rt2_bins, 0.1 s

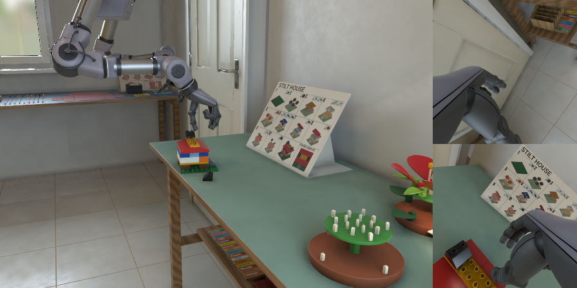R 336 -335 147, 0 0 -100, 93 37 0, 44, tips 15 17 124, 23 76 125, 5 77 126, -11 40 66, -27 37 60. L 218 358 152, -47 26 -85, -88 -3 48, 96, tips 15 12 123, 26 -105 124, 5 -106 125, -16 -106 122, -39 -101 104. Base. Camera 232 -1608 428, 11 96 -26, 99 -12 0

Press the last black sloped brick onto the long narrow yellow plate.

0 130 120 125 128 128 143 135 128 128 128 128 128 128 128 128 128 128 128 128 128 128 128 128 128 128 128 128 128 0 128 128 128 128 128 128 128 128 128 128 128 128 128 128 128 128 128 128
